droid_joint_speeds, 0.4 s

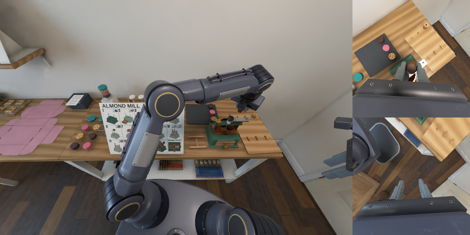R joints -1 -15 -17 98 -24 90 -78, 272 -411 281, 0 0 -100, 87 -50 0, 40. L joints -41 52 16 56 -38 67 32, 525 -195 246, 38 -19 -90, -46 -89 -1, 29. Torso joints 498. Base. Camera 47 17 658, 63 16 -76, 24 -97 0

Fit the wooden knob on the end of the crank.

[0.00, 0.00, 0.00, 0.00, 0.00, 0.00, 0.01, 0.64, -0.13, 0.25, 0.00, -0.26, 0.00, 0.04, -0.04, 1.00, 0.000, 0.000, 0.000, 0.000]
